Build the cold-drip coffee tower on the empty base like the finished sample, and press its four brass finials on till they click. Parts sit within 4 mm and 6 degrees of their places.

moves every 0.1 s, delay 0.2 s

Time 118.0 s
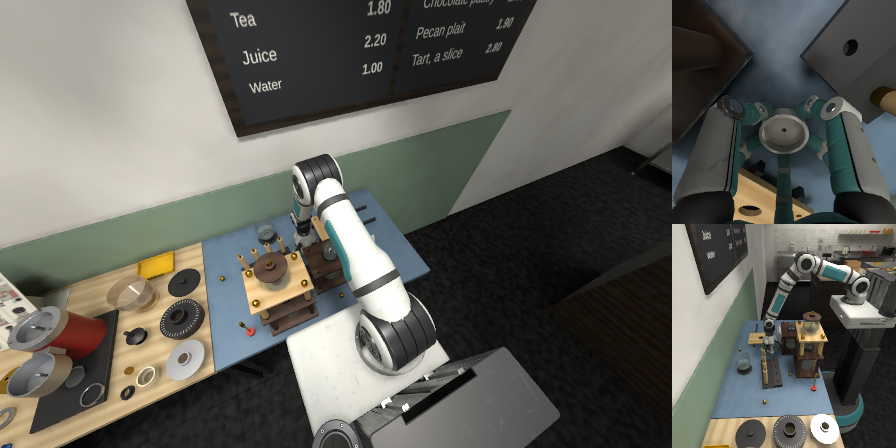C552 R467739396500600500469500595055t500465647i533489646m521529646r479529647l466489646e492588351 E475552

R501495499i480507491r513481491
R501487500m488483491
R497476501500499500500
R491464503500498500500
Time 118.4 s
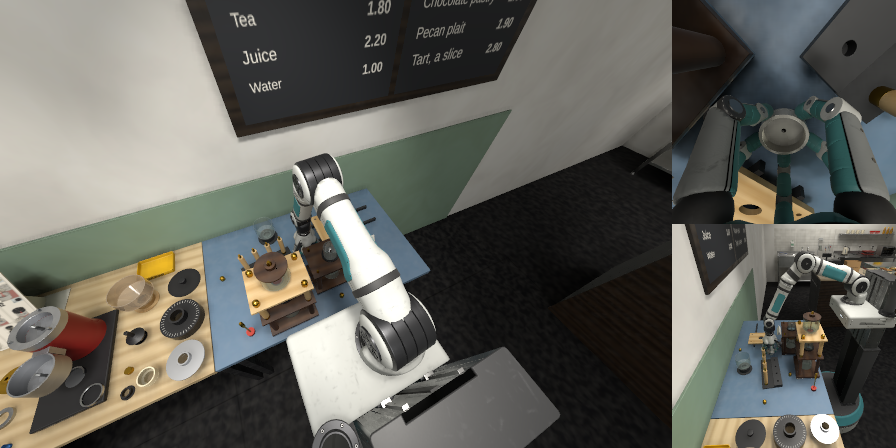C552 R467738396500600500469500595053t500466646i532490646m520528646r480528646l467489646e492588351 E475552

R486458504500497500500
R485459504500496500500
R489460501500496500500
R495459496500496500500
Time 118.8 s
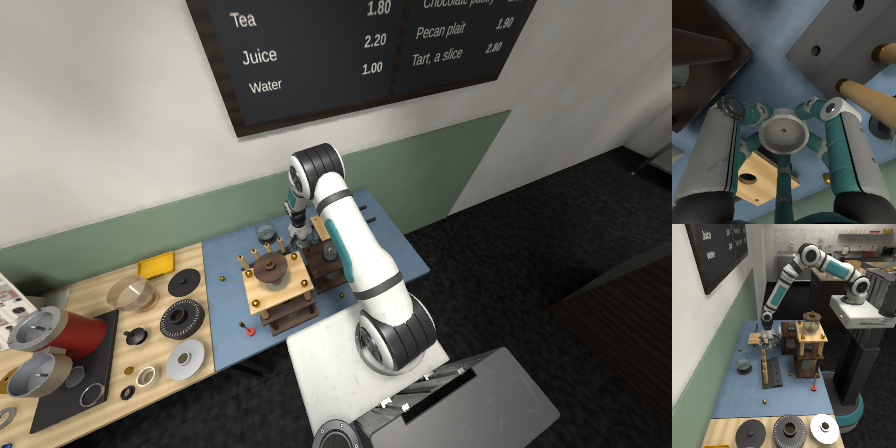C552 R462723398500600500465500594053t500466646i532490646m520528646r480528646l467489646e493578347 E475552

R505457489500495500500
R513455484500494500500
R520455480500494500500
R525457477499494500500i480506491r514482491l520508491
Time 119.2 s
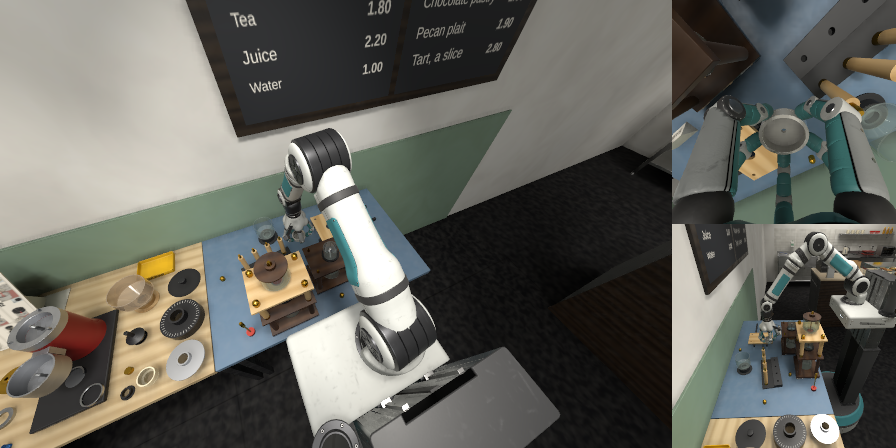C552 R462705395500600500459500591053t500466646i532490646m520528646r480528646l467489646e496566339 E475552

R528460475499494500500
R530462474499494500500
R532465473500495500500
R535469472500495500500
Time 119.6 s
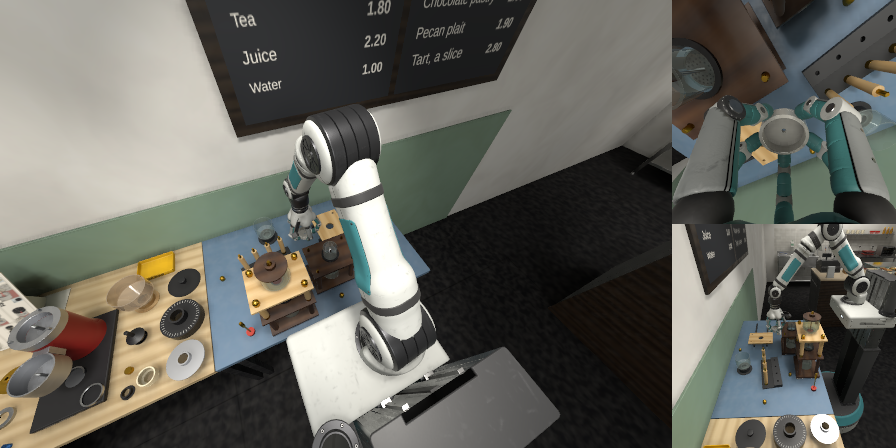C552 R472687385500600500450500587053t500466646i532489646m520528646r480528646l467490646e505550327 E475552

R537475472499495499500
R538483473499495499500
R534493476
R527502482500498500500
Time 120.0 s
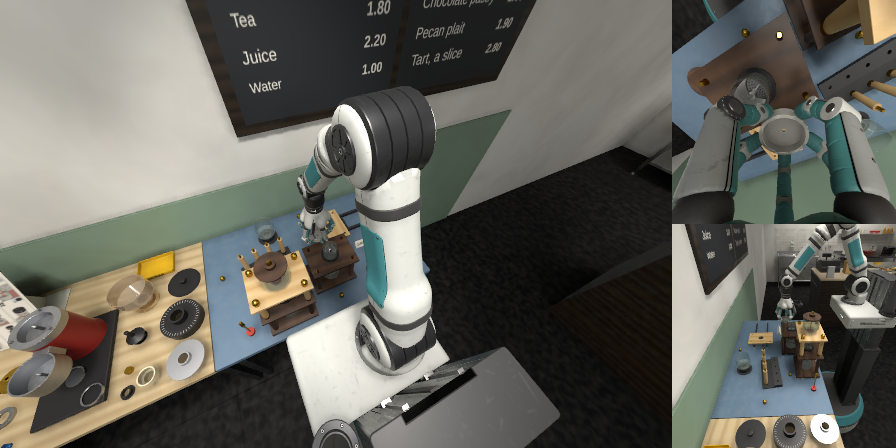C552 R486674374500600500444500583053t500466646i532489646m520528646r480528646l467490646e516538312 E475552

R517508489500498500500
R509513494
R504511498
R502505499
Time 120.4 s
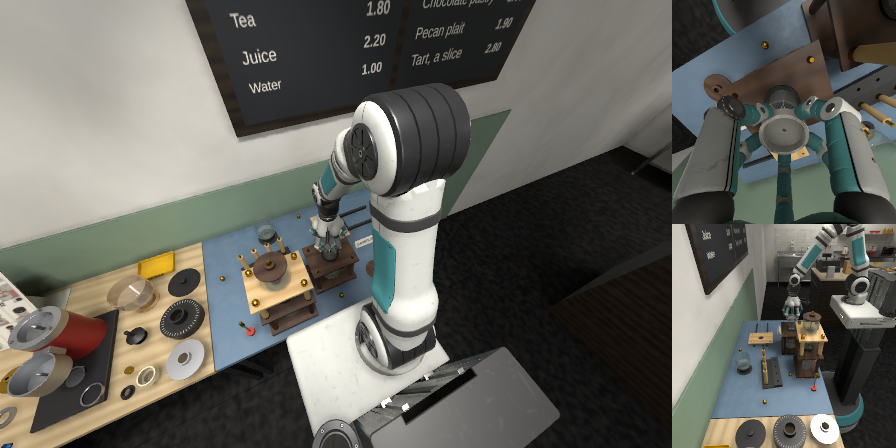C552 R496676367499600500441499581053t500466646i532489646m520528646r480528646l467490646e521535306 E475552

hold
R501499499
Ri480507491m486484491
R501500500
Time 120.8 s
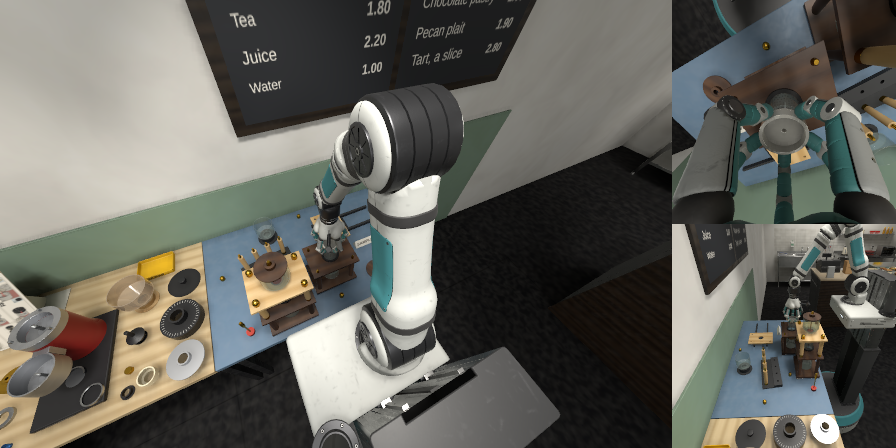C552 R497678366500600500441500581053t500466646i532489646m520528646r480528646l467490646e521536307 E475552

R501503502
R501504502
R501504501
R501505500
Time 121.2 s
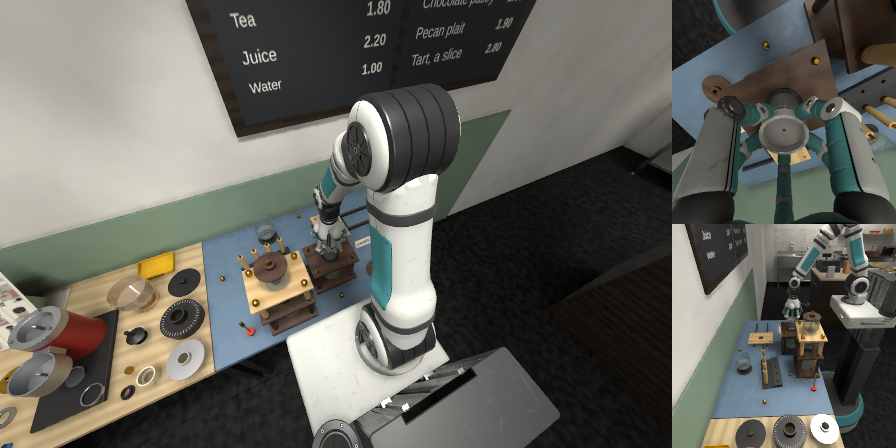C552 R497679367500600500441500581053t500466646i532490646m520528646r480528646l467490646e520536308 E475552

R501505499
R501505499
R501505499
R501503499
